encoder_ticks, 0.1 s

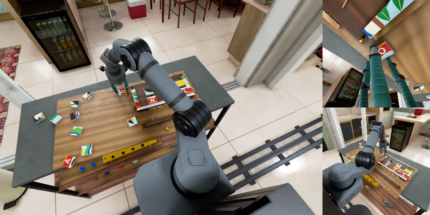R joints 22 -45 59 71 -23 43 114, 711 122 34, 26 -2 -96, -96 6 -26, 59. Torso joints 824. Base. Camera 6 140 766, 52 -22 -82, -39 -92 0
2294,1535,2715,2856,1789,2542,3348,59,824,0,0,2048

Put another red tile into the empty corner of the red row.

2296,1532,2711,2859,1785,2539,3354,56,824,0,0,2048
